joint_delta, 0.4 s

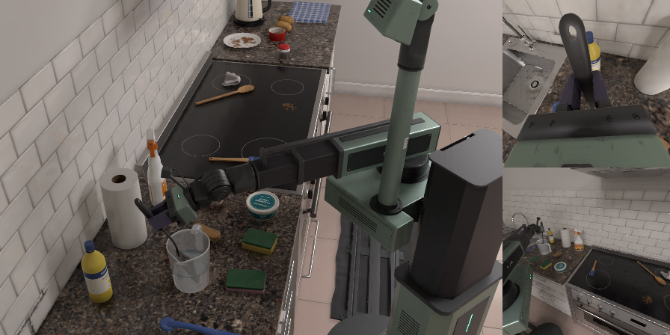R joints -77 94 94 -16 -26 -163, 237 730 253, 31 85 -42, 94 -34 0, 23. Torso joints 769. Base. Camera -799 1140 1206, 67 -46 -59, -57 -82 -1

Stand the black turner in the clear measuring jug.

R500499499493509506477 T484 B500500500
